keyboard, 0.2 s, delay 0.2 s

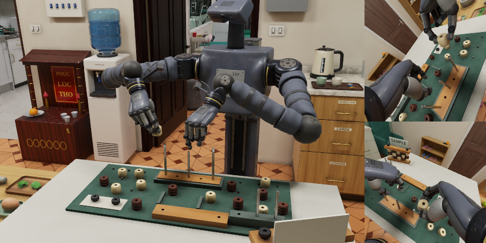R -95 422 1087, 41 91 -3, -8 0 -100, 25, tips 15 24 124, 24 64 126, 6 65 125, -10 43 56, -22 42 51. L 33 467 1051, -6 100 -6, 73 8 68, 14, tips 16 -27 124, 15 -68 125, 6 -44 70, -10 -41 63, -22 -40 56. Base. Camera 630, -1 35 94, 100 2 0

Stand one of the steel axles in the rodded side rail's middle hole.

R> f3 x15 L> d32 r3 s37 e4 middle 0 0 1 ring 0 0 1 little 0 0 1
